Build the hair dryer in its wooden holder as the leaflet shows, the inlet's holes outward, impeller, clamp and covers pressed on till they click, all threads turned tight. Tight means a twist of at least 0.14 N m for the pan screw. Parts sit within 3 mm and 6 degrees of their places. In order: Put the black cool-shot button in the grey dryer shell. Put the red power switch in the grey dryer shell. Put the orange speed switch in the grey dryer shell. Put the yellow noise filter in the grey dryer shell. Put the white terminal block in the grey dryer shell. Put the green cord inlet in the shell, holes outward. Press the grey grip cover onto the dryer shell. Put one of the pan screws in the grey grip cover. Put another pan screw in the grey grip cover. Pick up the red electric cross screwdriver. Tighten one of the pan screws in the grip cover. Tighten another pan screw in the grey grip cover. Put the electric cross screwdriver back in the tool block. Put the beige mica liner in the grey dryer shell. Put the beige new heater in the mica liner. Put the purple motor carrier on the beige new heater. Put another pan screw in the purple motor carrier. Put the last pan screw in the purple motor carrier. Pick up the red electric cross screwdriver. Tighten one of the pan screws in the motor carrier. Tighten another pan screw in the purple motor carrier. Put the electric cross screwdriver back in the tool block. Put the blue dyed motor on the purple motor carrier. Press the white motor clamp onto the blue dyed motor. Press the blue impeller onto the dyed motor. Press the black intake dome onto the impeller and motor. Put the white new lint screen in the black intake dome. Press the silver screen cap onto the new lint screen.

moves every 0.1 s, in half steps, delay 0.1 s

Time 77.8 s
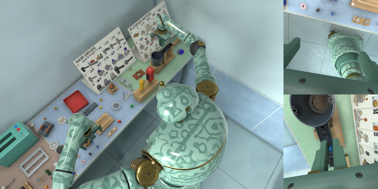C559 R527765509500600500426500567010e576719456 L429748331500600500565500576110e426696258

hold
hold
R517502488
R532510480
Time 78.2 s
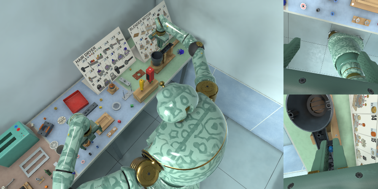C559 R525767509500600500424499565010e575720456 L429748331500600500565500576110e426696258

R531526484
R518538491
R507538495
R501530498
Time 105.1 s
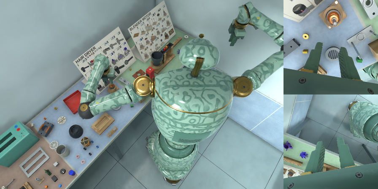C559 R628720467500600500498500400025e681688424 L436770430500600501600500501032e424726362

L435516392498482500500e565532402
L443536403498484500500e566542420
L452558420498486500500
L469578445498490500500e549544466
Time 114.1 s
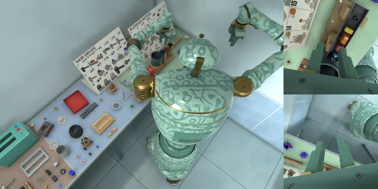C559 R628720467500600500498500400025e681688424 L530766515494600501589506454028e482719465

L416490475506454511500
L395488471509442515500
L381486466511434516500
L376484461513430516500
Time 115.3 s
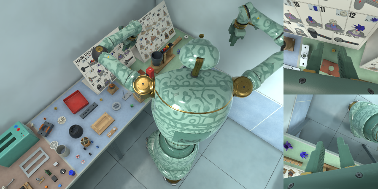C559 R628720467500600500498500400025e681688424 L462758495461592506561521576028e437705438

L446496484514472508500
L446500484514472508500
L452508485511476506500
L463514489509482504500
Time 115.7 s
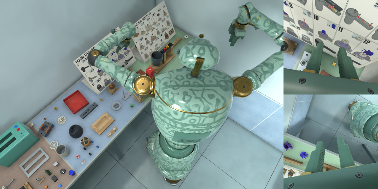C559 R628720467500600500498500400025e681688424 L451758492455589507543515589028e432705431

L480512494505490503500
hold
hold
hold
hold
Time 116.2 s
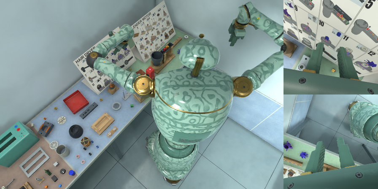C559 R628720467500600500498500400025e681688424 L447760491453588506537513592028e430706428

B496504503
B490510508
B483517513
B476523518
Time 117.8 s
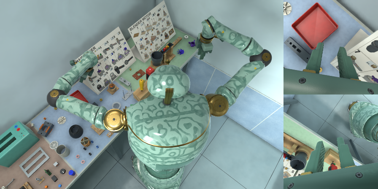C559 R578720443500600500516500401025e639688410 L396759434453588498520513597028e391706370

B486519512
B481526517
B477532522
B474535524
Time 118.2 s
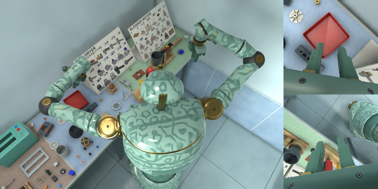C559 R566720437500600500520500402025e630688407 L385759421453588496516513598028e384706359

B473537525
B473537525
B474536524
B476532522
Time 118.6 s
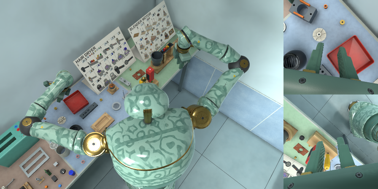C559 R544720425500600500527500404025e611688401 L365759395454588493508513599028e369706334

B480527519
B484522515
B489515510
B495507504
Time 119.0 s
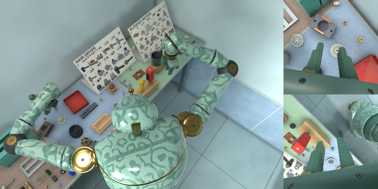C559 R530720416500600500532500405025e597688395 L352759377454588490503513599028e359706314

hold
hold
hold
hold
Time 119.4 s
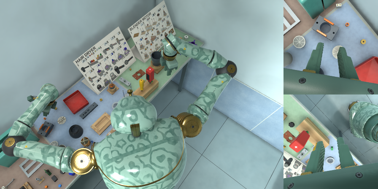C559 R530720416500600500532500405025e595688393 L352759376454588490503513599028e357706311

hold
hold
hold
hold
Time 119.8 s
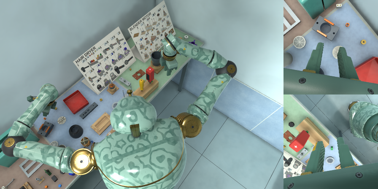C559 R529720416500600500532500405025e595688393 L352759376454588490503513599028e357706311

hold
L478508498502496500500
L453518500504492501500
L425530500508488501500
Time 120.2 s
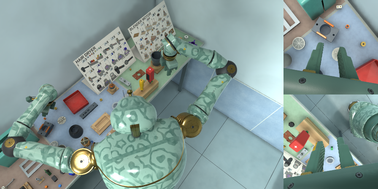C559 R529720416500600500532500405025e595688393 L348761376454588490501512599028e357707311

L405538501510484502500
L392544501510482504500
L392548501510482504500
L407554501510484504500
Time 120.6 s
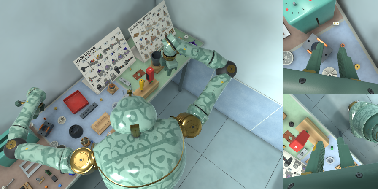C559 R529720416500600500532500405025e595688393 L328769376455588489489506599028e357712310

L425556500510488504500
L449558500508492503500
L467558501
L482554501502498502500
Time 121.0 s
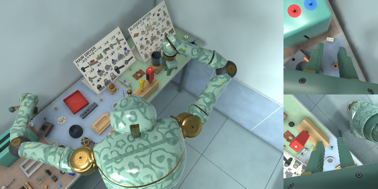C559 R529720416500600500532500405025e595688393 L313782376454588490480501598028e357717313

L492546501
L498528500
L500508500
hold
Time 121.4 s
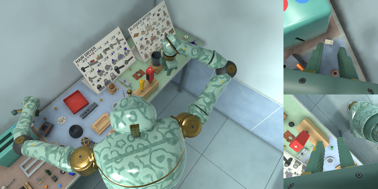C559 R529720416500600500532500405025e595688393 L312790377454588490479501598028e358721316

hold
L492518497502498500500
L485538495
L481546493500496500500
L481546493500496500500e509516520
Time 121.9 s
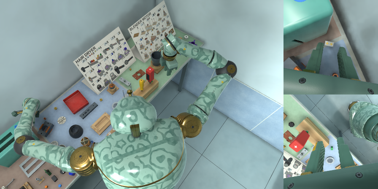C559 R529720416500600500532500405025e595688393 L310794376454588490478500598028e359723317

L487540496
L492530497
L498518498
hold
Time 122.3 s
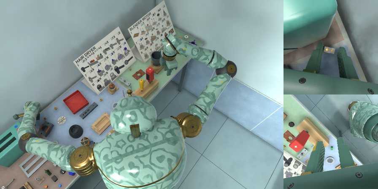C559 R529720416500600500532500405025e595688393 L307803375454588489477500597028e360727320

hold
hold
L500498498500498500489
hold
hold
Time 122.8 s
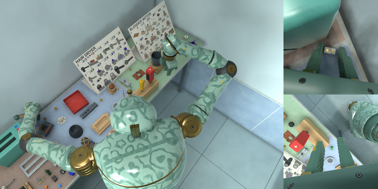C559 R529720416500600500532500405025e595688393 L307804375454588489476500597026e360727320

hold
L504490501
L508476501500500500496
L514454502
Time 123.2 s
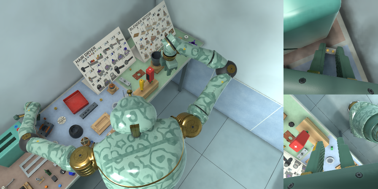C559 R529720416500600500532500405025e595688393 L307803375454588489476500597020e360727320

L525434506
L529414509500502498500
L525398510499506496500
L537398520495516491500
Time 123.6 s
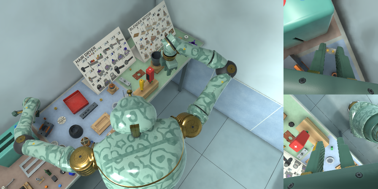C559 R529720416500600500532500405025e595688393 L312790377454588490477499597020e358721316

L563414539490532486500e501462506
L586442555489544482500
L601468563489552478500
L608484568489556478500
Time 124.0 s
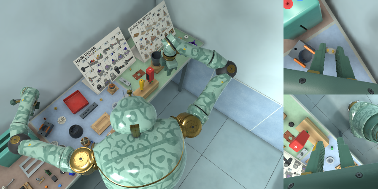C559 R529720416500600500532500405025e595688393 L324772384461592494498506600020e358713316

L610490569491558478500
L612492569493558481500
L610492569497558481500
L610492569499560484500
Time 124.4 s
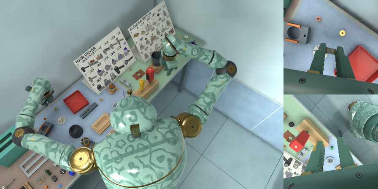C559 R529720416500600500532500405025e595688393 L347769399474596502541510591020e361713325

L609490566501560484500
L609488566503560484500e526498549
L608490568504560487500
L610490569506560489500
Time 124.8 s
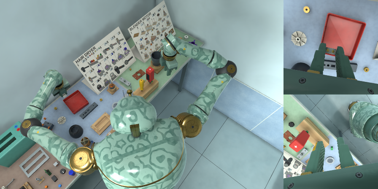C559 R529720416500600500532500405025e595688393 L371767413488599510577503564020e366713336

L609490566510558489500
L609488566512558490500
L609488566513560492500
L608488568515560494500
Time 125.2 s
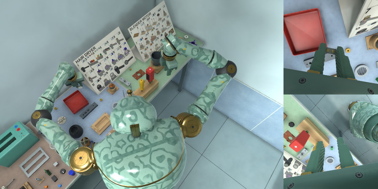C559 R529720416500600500532500405025e595688393 L395765428502598518597494524020e375715348

L608488568519558495500
L609488566521558495500
L609488566523558498500
L606486568524556500500
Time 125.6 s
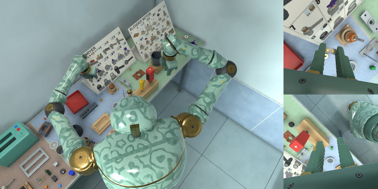C559 R529720416500600500532500405025e595688393 L419763442516595526597489479020e388719359

L605488566524554500500
L592490558524546500500
L570490544520534501500
L540492527514520500500
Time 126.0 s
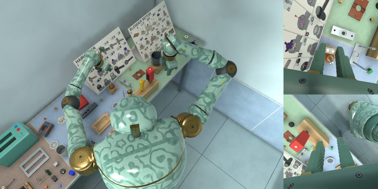C559 R529720416500600500532500405025e595688393 L441761456528590532581495442020e405720369

L515496510506508501500
L502500502502502500500
hold
hold
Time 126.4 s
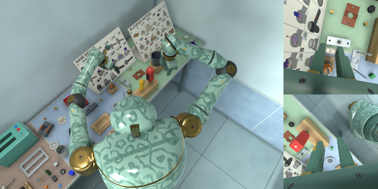C559 R529720416500600500532500405025e595688393 L447760459531588535575499434020e410720371

L498498498 B501498500
B502492500
B504484500
B507475500
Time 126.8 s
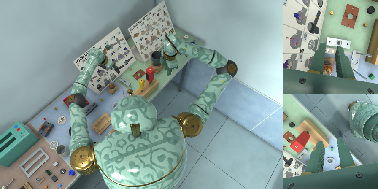C559 R531720417500600500532500405025e596688394 L448760460531588535575499434020e411720371

B510467500
B512459500
B514452500
B515446500
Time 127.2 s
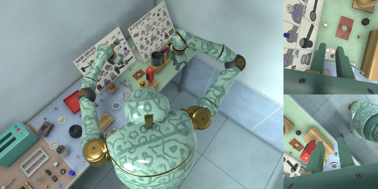C559 R544720426500600500532500405025e607688402 L461760470531588535575499434020e423720380

B517442500
B518438500
B519435500
B519433500
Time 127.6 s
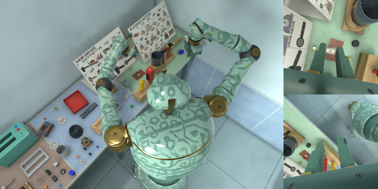C559 R566720442500600500532500405025e628688417 L483760485531588535575499434020e444720395

B519432500
B519433500
B519435500
B518437500
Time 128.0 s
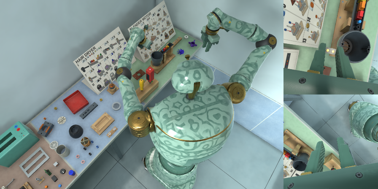C559 R591720459500600500532500405025e653688435 L508760503531588535575500434020e469720412

B517441500
B516446500
B514452500
B512459500
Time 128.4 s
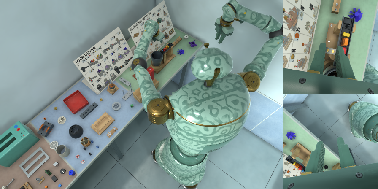C559 R612720474500600500532500405025e675688450 L529760518531588535575500434020e490720428

B509467500
B507475500
B505483500
B503492500
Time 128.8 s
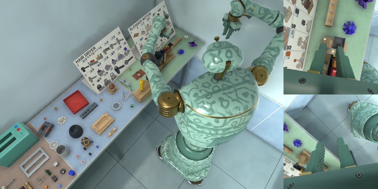C559 R623720482500600500532500405025e688688459 L541760526531588535575500434020e503720437

hold
hold
hold
hold
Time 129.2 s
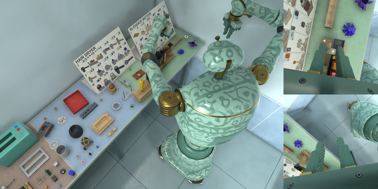C559 R624720483500600500532500405025e689688461 L541760526531588535575499434020e505720438

hold
hold
hold
hold
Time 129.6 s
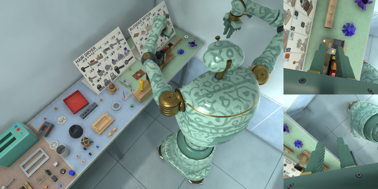C559 R624720483500600500532500405025e689688461 L541760527531588535575499434020e505720438

hold
L498512498
L494524497
L493528495
L494526497502500500500
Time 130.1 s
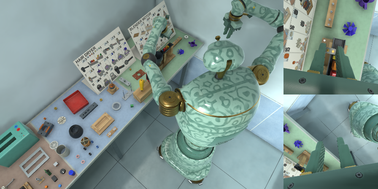C559 R624720483500600500532500405025e689688461 L541763526531588535575499434020e504722438

L496516497
hold
hold
hold
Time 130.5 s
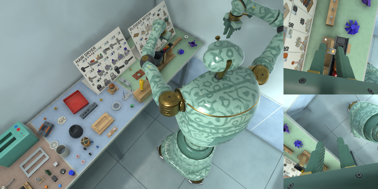C559 R624720483500600500532500405025e689688461 L540766526531588536575500434020e503724437

L516502486
L530508475
L528522476
L517534484
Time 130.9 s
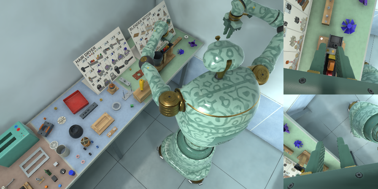C559 R624720483500600500532500405025e689688461 L544767523531588536575501434020e501726436

L508534491
L503526496
L500522498
L500518498
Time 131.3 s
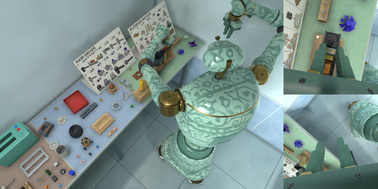C559 R624720483500600500532500405025e689688461 L545774521531588536575500434020e500730435

L500512498
hold
hold
L500502500498500502514
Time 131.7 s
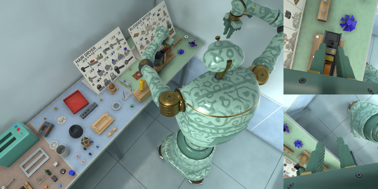C559 R624720483500600500532500405025e689688461 L545776521531588536575500434020e500731435

L500500500
hold
L500492498
L500472498
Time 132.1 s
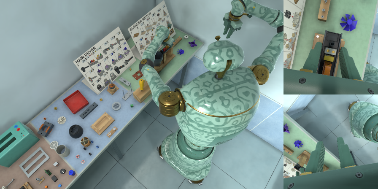C559 R624720483500600500532500405025e689688461 L545776522531588535575500434034e501731435

L500444500
L500410500
L499386496500502500500
L491376482501508504500e484430499
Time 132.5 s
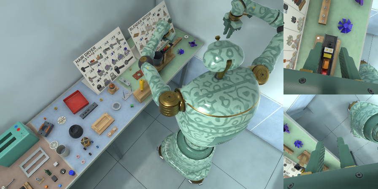C559 R624720483500600500532500405025e689688461 L545762522531588535575500434034e500725436

L479384466503518509500e471432491
L460416435505536517500
L440454407506552525500
L429488391505560529500
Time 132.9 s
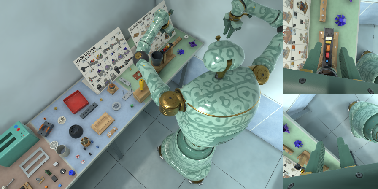C559 R624720483500600500532500405025e689688461 L539741511528590533561509421034e493713433

L427504387505564529500
L428514385503566529500
L428514383502566527500
L428514383500566526500
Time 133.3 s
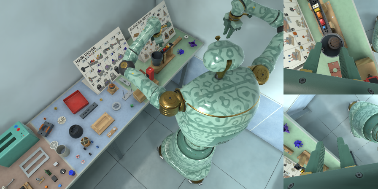C559 R624720483500600500532500405025e689688461 L523741488522594526516523404034e474714420

L428514385500568524500
L428514385498568522500
L428514383496568522500
L428514383496568522500
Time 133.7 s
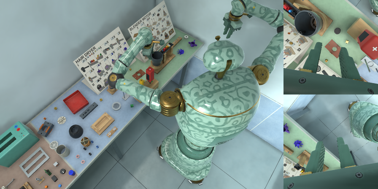C559 R624720483500600500532500405025e689688461 L508744463516597519465523409034e460717402

L428512385495570519500
L428512385493570517500
L428512383491570517500
L428514383491568515500
